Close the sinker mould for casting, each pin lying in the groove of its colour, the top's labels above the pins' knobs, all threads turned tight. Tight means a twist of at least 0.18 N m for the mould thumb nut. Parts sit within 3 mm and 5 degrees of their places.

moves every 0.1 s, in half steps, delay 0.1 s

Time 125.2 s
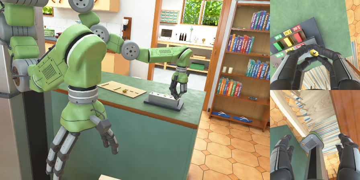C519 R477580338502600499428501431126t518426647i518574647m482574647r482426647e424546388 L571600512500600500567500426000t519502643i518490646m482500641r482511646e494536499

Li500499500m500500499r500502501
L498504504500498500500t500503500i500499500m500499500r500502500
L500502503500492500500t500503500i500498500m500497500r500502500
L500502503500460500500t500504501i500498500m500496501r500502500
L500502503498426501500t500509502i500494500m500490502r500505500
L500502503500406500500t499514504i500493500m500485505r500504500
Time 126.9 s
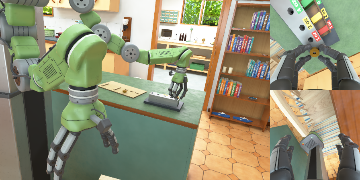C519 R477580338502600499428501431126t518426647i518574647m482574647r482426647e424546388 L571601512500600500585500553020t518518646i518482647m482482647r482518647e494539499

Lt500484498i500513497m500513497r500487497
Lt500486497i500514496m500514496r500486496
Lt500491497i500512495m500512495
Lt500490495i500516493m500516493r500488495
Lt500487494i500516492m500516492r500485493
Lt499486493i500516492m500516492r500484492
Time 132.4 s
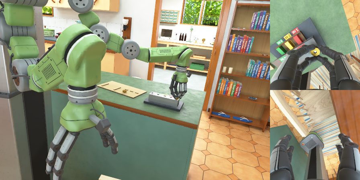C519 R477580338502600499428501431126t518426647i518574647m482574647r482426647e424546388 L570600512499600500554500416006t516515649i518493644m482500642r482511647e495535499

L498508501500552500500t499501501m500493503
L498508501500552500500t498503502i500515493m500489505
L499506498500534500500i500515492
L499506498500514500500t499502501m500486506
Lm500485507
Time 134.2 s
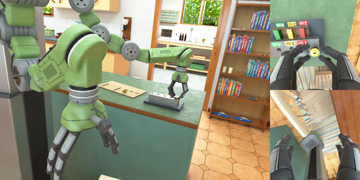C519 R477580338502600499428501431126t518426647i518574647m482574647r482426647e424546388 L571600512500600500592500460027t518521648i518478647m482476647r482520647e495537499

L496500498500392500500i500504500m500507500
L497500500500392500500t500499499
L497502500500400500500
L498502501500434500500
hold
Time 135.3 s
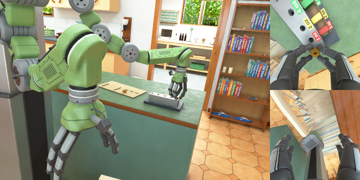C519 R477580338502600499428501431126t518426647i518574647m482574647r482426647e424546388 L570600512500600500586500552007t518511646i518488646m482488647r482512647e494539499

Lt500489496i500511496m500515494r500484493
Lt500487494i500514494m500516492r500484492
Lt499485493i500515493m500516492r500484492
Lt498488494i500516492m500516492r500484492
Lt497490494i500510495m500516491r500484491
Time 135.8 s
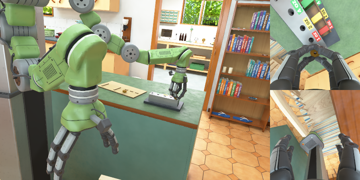C519 R477580338502600499428501431126t518426647i518574647m482574647r482426647e424546388 L570601512500600500586500552000t519501644i518492645m482493645r482506644e494539499

Lt496492495i500507497
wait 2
L497496500500520500500t499503500i500506497m500508497r500493497
L497496500500542500500t498504500m500511495r500490496
L500496500502554499500t497505500m500514494r500486494
L501496502500552497500t496506501m500514493r500485493
L503496500499536498500t494508503m500515493r500484492
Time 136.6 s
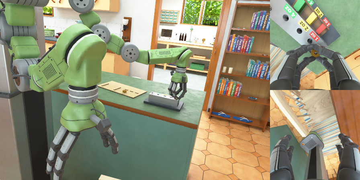C519 R477580338502600499428501431126t518426647i518574647m482574647r482426647e424546388 L570601512500600500595500531000t520501642i518490646m482496644r482509646e494539498

L504496502500516500500t492511505m500514492
L504496502
Lt498504503m500499499r500490496
L504496502502506499500t496506505m500498499r500484493
L504496502500524500500t494509506m500497498r500484492
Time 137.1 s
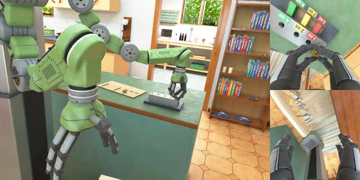C519 R477580338502600499428501431126t518426647i518574647m482574647r482426647e424546388 L570601512500600500598500517000t520500642i518489646m482498644r482510646e494539499

L503498500500544500500t492513507m500499497r500484492
L503498500499554498500t490518507m500501497r500484492
L503498500499554498500t490524508m500503499
L504498499500536500500
L506498498502518499500
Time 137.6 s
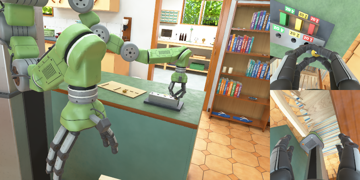C519 R477579338502600499428501431126t518426647i518574647m482574647r482426647e424546388 L569601512500600499599500486000t519497642i518486646m482498640r482511646e494538499

hold
hold
L507500499500524500500
L507500499500546500500
L509498498500556497500
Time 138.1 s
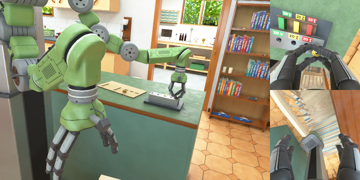C519 R477579338502600499428501431126t518426647i518574647m482574647r482426647e424546388 L569601513499600500597501475000t519496642i518486646m482500640r482512646e494538499

L510498497500554497500
L509500495500538500500t501509503m500496504
Lt501515504m500494505
Lt502520505m500492505
Lt500522505m500492505r500486493
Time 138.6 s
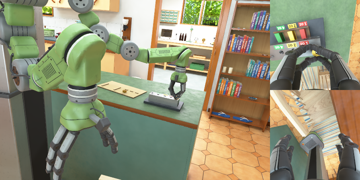C519 R477579338502600499428501431126t518426647i518574647m482574647r482426647e424546388 L570600513500600500583500444000t519499642i518487646m482499642r482509646e495537499

L497508500500504500500t500511503i500508498m500498503
L496508501500522500500t499494500i500513495m500501502
L497508500500542500500
L498510501500552500500
L500510500500552500500t500492497i500508496m500501499
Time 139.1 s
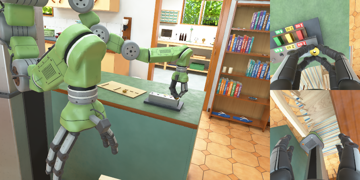C519 R477580338502600499428501431126t518426647i518574647m482574647r482426647e424546388 L570599512500600500574500432003t519511646i518492645m482496644r482507644e495536498

L500510500500534500500t500492497i500513494
L498508501500516500500t500488495i500516492
Lt499487495i500516492
Lt499494498
L498508504498504501500t500498499m500501500
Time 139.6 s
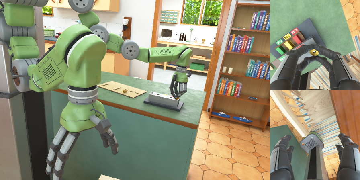C519 R477580338502600499428501431126t518426647i518574647m482574647r482426647e424546388 L570599512500600500555500416000t519502644i518491645m482497643r482508645e495536498

L498508504498522501500t500500499i500516492
L498508504500542500500
L498508504500552500500
L498508501500552500500i500511496
L498508501500534500500i500507498
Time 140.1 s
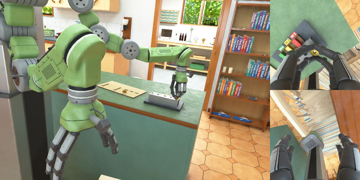C519 R477580338502600499428501431126t518426647i518574647m482574647r482426647e424546388 L570599512500600500534500406000t519504644i518492644m482497643r482508644e495535498

L498508501500516500500i500511497
L500508503i500512496
Li500513496
Lt500509503i500495502m500489504r500505502
Lt500515502i500488502m500483504r500512502
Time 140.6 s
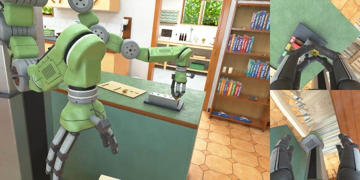C519 R477580338502600499428501431126t518426647i518574647m482574647r482426647e424546388 L570599512500600500520500402000t519504644i518492645m482497643r482508645e494535498

Lt500514502i500485502m500481504
Lt500509501i500486501m500478505
Lt500503500i500495500m500477506
Li500501500m500484504
Li500504500m500499501
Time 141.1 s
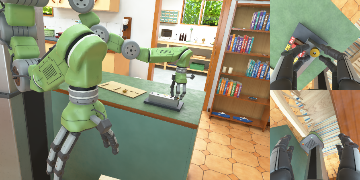C519 R477580338502600499428501431126t518426647i518574647m482574647r482426647e424546388 L571601512500600500519500402027t519520647i518477647m482476647r482520647e495535499

Lm500505499
Lm500507499
hold
hold
hold
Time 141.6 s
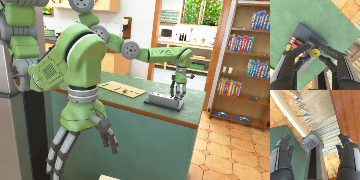C519 R477580338502600499428501431126t518426647i518574647m482574647r482426647e424546388 L571601512500600500519500402023t519520646i518481647m482480647r482520647e494535499

hold
L497500500
L497500500
L497500500
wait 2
L497490500
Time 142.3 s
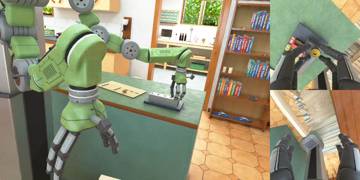C519 R477580338502600499428501431126t518426647i518574647m482574647r482426647e424546388 L570601512500600500519500402023t519520646i518481647m482480647r482520647e494535499

L497478500
L497466500
L496458501500498500500
L485460507500484494500
L469466516501468489500
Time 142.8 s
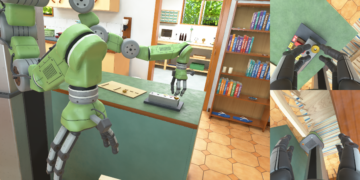C519 R477580338502600499428501431126t518426647i518574647m482574647r482426647e424546388 L570594513501600500521500402023t519520646i518481647m482480647r482520647e494534499

L447478527502450480500
L433482535501436473500
L427490538498430470500
L432492537495428473500
L435498534491428474500
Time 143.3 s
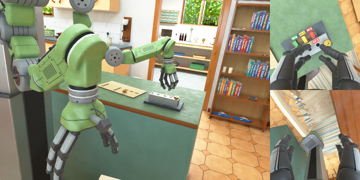C519 R477579338502600499428501431126t518426647i518574647m482574647r482426647e424546388 L557589520521598505564490424023t519520646i518481647m482480647r482520647e474546498

L437500534489428475500
L439502533488428476500
L442500533486428480500
L441500532485428482500
L441500532481428484500
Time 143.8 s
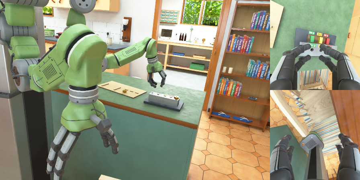C519 R477580338502600499428501431126t518426647i518574647m482574647r482426647e424546388 L542589529535593513592468479023t519520646i518481647m482480647r482520647e453555495

L442502531479426484500
L445502531478426487500
L446502532478428490500
L445504534477428491500
L443506532475426495500
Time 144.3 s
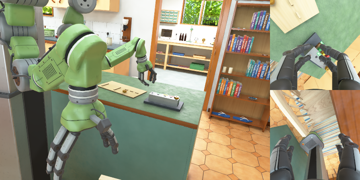C519 R477580338502600499428501431126t518426647i518574647m482574647r482426647e424546388 L527589538536591519580459544023t519520646i518481647m482480647r482520647e442559491

L443508532475426498500
L446508532476426499500
L446512532476428502500
L445514534475428505500
L445516534475428505500
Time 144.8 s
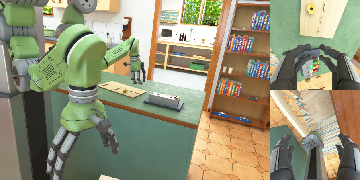C519 R477580338502600499428501431126t518426647i518574647m482574647r482426647e424546388 L513592546525595518534474590023t519520646i518481647m482480647r482520647e440559491

L443518535475428508500
L442522536476428512500
L440526537476428515500
L440530537478430514500
L446530535482440513500
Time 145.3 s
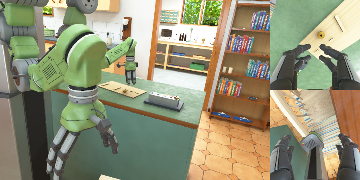C519 R477580338502600499428501431126t518426647i518574647m482574647r482426647e424546388 L498598555507599507472495596023t519520646i518481647m482480647r482520647e443558495

L455524527486456512500
L474512516492476506500
L488504505
hold
hold
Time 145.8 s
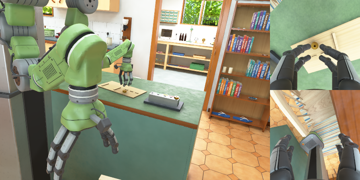C519 R477579338502600499428501431126t518426647i518574647m482574647r482426647e424546388 L490602559500600500447501585023t519520646i518481647m482480647r482520647e445558500

hold
hold
L502524499
L503546500
L502552499
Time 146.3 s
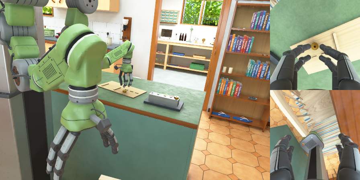C519 R477580338502600499428501431126t518426647i518574647m482574647r482426647e424546388 L491605559500600500448500585023t519520646i518481647m482480647r482520647e445558500

L500542500
L499532498
L499520498
L499508498
hold
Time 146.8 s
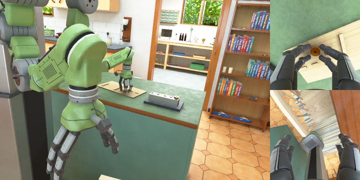C519 R477580338502600499428501431126t518426647i518574647m482574647r482426647e424546388 L491614559500600500448500585023t519520646i518481647m482480647r482520647e444561499

hold
Lt500498500i500503500m500503500r500497500
Lt500495500i500506500m500505500r500495500
Lm500505500r500495500
Lt500495500i500506500m500505500r500495500
Lt500495500i500506500m500506500r500495500
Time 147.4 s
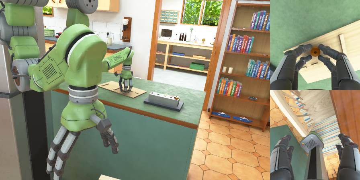C519 R477580338502600499428501431126t518426647i518574647m482574647r482426647e424546388 L491614559500600500448500585015t519516646i518485647m482484647r482516647e444561499

Li500506500r500495500
Lt500495500i500506500m500506500r500495500
Lt500495500i500506499m500506500r500495500
Lt499500500i500506499m500503500r500494500
Lm500500499r500493499
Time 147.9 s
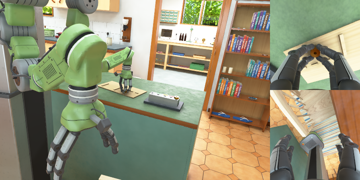C519 R477580338502600499428501431126t518426647i518574647m482574647r482426647e424546388 L491614559500600500448500585003t519510647i518491648m482491647r482511647e444561499

Lt500496498i500506497m500506497r500494497
Lt500490496i500511494m500513494r500489494
Lt500486494i500516491m500519491r500484491
Li500517491r500483491
L497496500r500484492
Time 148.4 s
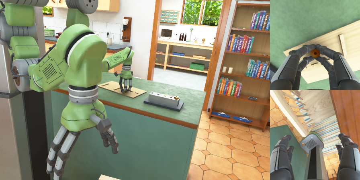C519 R477580338502600499428501431126t518426647i518574647m482574647r482426647e424546388 L491614559500600500448500585000t519507646i518494646m482493646r482508646e444561499

L497484500
L499470498t499493497
L500452500500498500500
L500444500
L499458498
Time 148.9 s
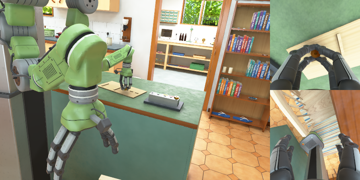C519 R477580338502600499428501431126t518426647i518574647m482574647r482426647e424546388 L491609559500600500447500585000t519504645i518497645m482495646r482507646e444560499

hold
L497498500
hold
L502498499500498500500
L517488486503482497500
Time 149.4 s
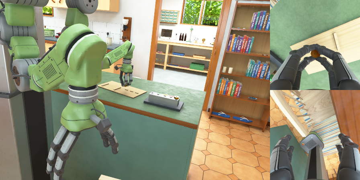C519 R477580338502600499428501431126t518426647i518574647m482574647r482426647e424546388 L491604559500600500447500585000t519504645i518497645m482495646r482507646e445558500

L535476473506462495500
L549468462507444489500
L553468458507434486500
L555472459503428485500
L552476462498428486500
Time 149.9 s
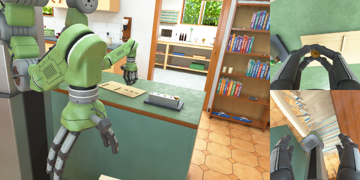C519 R477580338502600499428501431126t518426647i518574647m482574647r482426647e424546388 L500599553505600506421501561000t519504645i518497645m482495646r482507646e445560497

L551480465495428488500
L550484463494426490500
L553488463489426491500
L552492462488426495500
L553494461487428498500
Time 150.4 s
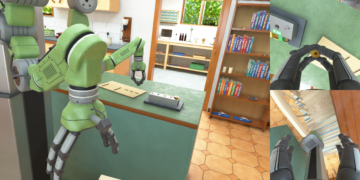C519 R477580338502600499428501431126t518426647i518574647m482574647r482426647e424546388 L514594543510599508401510500000t519504645i518497645m482495646r482507646e449561497

L556498461487428500500
L560502460488428505500
L560504460488430507500
L554506462489440509500
L542506470494456508500
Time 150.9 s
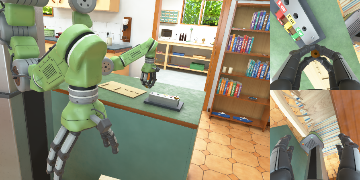C519 R477580338502600499428501431126t518426647i518574647m482574647r482426647e424546388 L529594533504600502420505440000t519504645i518497645m482495646r482507646e462559500

L523504481497476503500
L506500492
L497496500499498498500
L497496500500500500500
hold
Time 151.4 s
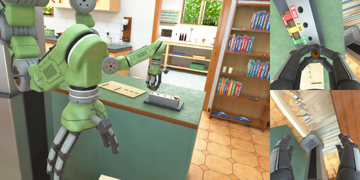C519 R477580338502600499428501431126t518426647i518574647m482574647r482426647e424546388 L535596528500600500434500425000t519504645i518497645m482495646r482507646e468558501

L499500498500498500500
L497500500500484500500
L494502500500470500500
L494504500502462499500
L497506500502460499500
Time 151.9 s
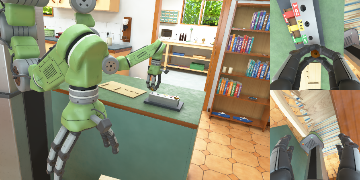C519 R477580338502600499428501431126t518426647i518574647m482574647r482426647e424546388 L535596528500600500442500418000t519504645i518497645m482495646r482507646e468558501

L497506500500462500500
L497508500500466500500
L497512500500478500500
L499514498500490500500
L499514498500496500500
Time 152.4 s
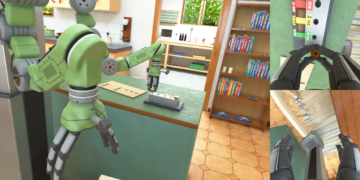C519 R477580338502600499428501431126t518426647i518574647m482574647r482426647e424546388 L535598529500600500469500405000t519504645i518497645m482495646r482507646e467559501

L497518497i500513494m500515493
L497512500
hold
hold
L496504501500548500500
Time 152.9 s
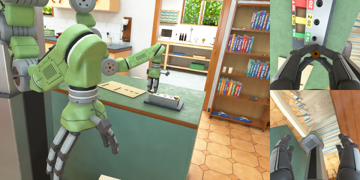C519 R477580338502600499428501431126t518426647i518574647m482574647r482426647e424546388 L535600528500600501471501404000t520504645i518498645m482496645r482507646e467560500

L496504501500596500500
L494504500500620500500
L494504500500624500500
L494504500500626500500
L493504501498624501500
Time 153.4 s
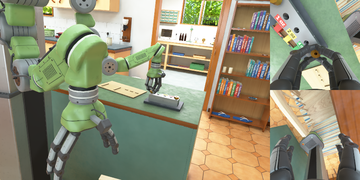C519 R477580338502600499428501431126t518426647i518574647m482574647r482426647e424546388 L535600528501600500405501468000t520503644i518497645m482496645r482507646e466559500

L493504501498622501500
L494504502500624500500
L494502502500624500500
L494502502501624502500
L494502502501622502500
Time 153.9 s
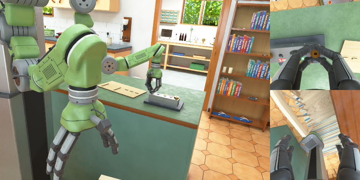C519 R477580338502600499428501431126t518426647i518574647m482574647r482426647e424546388 L535601527501600500420501560000t520503644i518497645m482497645r482506645e466558500

L495502504500624500500
L495502504500624500500
L495502504500622500500
L497502503500622500500
L498500504500624500500
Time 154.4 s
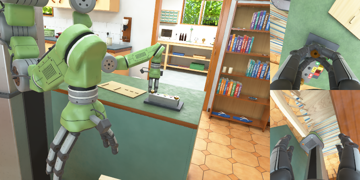C519 R477580338502600499428501431126t518426647i518574647m482574647r482426647e424546388 L535601527500600499513501599000t520503644i518497645m482497645r482506645e465556500

L498500504502624499500
L498500504502624499500
L498500504502624499500
L498500504500624500500
L500500503500624500500
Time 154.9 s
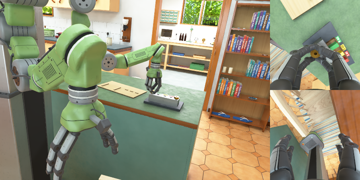C519 R477580338502600499428501431126t518426647i518574647m482574647r482426647e424546388 L535601527500600500593500536000t520503644i518497645m482497645r482506645e465553500

L500500503500624500500
L498500501502624499500
L498500501502624499500
L500500500500624500500
L500500500500622500500
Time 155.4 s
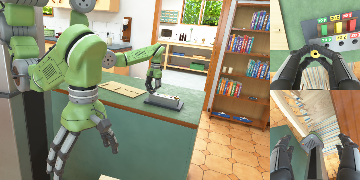C519 R477580338502600499428501431126t518426647i518574647m482574647r482426647e424546388 L535601528500600501576501435000t520503644i518497645m482497645r482506645e464550499

L500500500500622500500
L499500498500614500500
L499498498500574500500
hold
hold
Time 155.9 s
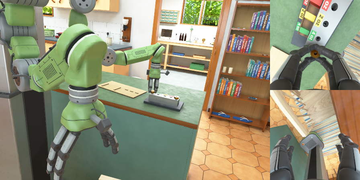C519 R477580338502600499428501431126t518426647i518574647m482574647r482426647e424546388 L535601528500600501500501400000t520503644i518497645m482497645r482506645e464547499

L497498500499500498500
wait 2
Lt499494497
Lt499499499i500507496m500506496r500492496
L499494498500498500500t499508501i500495500m500494500r500503500
L497492497500490500500t499514502i500486501m500486502r500511501
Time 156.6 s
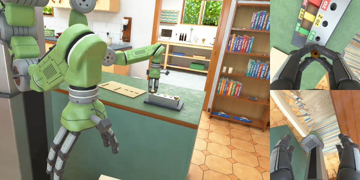C519 R477580338502600499428501431126t518426647i518574647m482574647r482426647e424546388 L535601528500600500499500400000t520504645i518497645m482497645r482506645e464547499

L499492498500452500500t499514502i500485501m500485502r500512501
L498492501500412500500t499512502i500485502m500486502r500512502
L497496500500388500500t499504501m500491501
L497498500500382500500t499500500i500498500m500498500r500501500
L498500501500380500500t500498500i500502500m500502500r500499500
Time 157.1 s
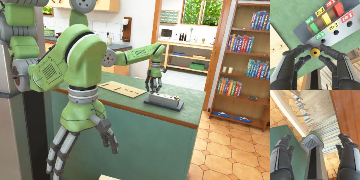C519 R477580338502600499428501431126t518426647i518574647m482574647r482426647e424546388 L535600528500600500558500419024t518520647i518480647m482480647r482519647e464548499

L498500501500380500500
L499500498500380500500
L497498500500382500500
L497498500500380500500
L497498500500380500500
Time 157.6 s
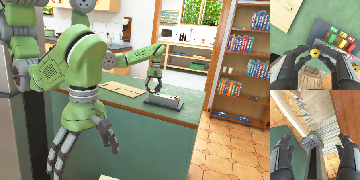C519 R477580338502600499428501431126t518426647i518574647m482574647r482426647e424546388 L535599528500600500598500522019t518518647i518482647m482482647r482518647e465552500

L497500500500380500500
L499500498500380500500
L499500498500380500500
L500498500500380500500
L497498500500380500500
